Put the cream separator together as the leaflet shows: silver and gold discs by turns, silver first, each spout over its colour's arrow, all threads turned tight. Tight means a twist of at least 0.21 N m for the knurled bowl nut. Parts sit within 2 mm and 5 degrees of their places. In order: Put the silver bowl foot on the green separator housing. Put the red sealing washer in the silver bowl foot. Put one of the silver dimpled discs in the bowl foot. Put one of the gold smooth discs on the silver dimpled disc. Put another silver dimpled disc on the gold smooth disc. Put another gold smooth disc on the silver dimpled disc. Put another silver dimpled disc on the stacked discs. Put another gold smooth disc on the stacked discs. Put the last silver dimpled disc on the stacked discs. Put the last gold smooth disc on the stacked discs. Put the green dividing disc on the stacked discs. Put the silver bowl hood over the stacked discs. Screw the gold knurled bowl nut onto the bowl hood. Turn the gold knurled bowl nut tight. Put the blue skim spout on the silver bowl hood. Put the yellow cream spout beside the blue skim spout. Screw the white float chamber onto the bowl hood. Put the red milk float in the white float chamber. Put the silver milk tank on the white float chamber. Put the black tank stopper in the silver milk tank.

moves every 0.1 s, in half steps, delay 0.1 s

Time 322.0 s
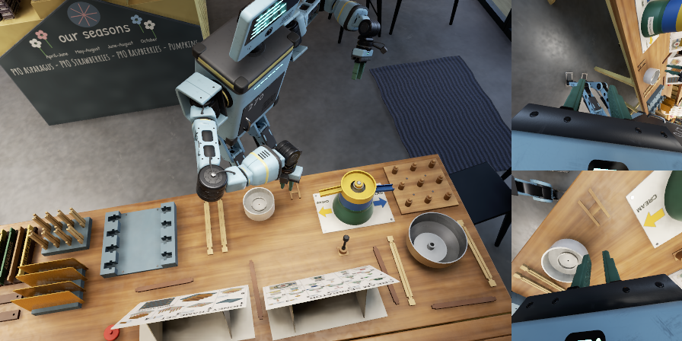C556 R500838453498600495594500465023e437764418 L589814582478582448443446438042e553768671

R428542464509498496500
R442544471507500497500
R466538482
R486532493e492504501
R497518497
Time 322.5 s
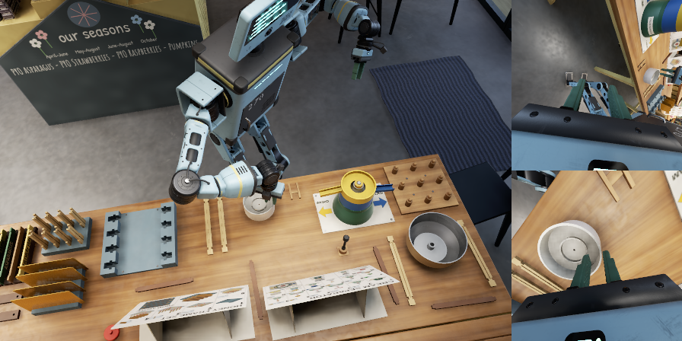C556 R487848446500600500594500466023e420767419 L589814582478583448443446438042e553768671

hold
hold
R500500500
R503502501
R507510501
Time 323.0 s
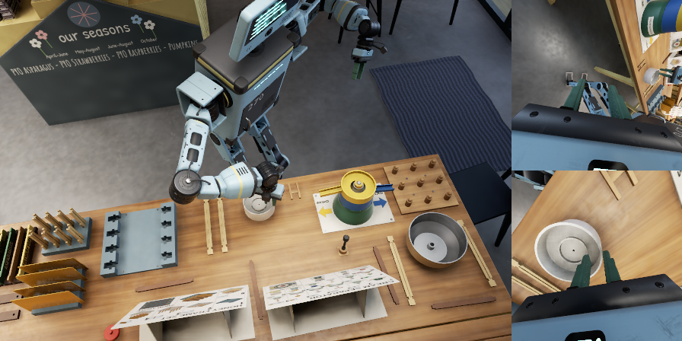C556 R487849446500600500594500466023e420767419 L589814582478583448443446438042e553768671

R511520500
R511530500
R508534499
R503532501
R500524500
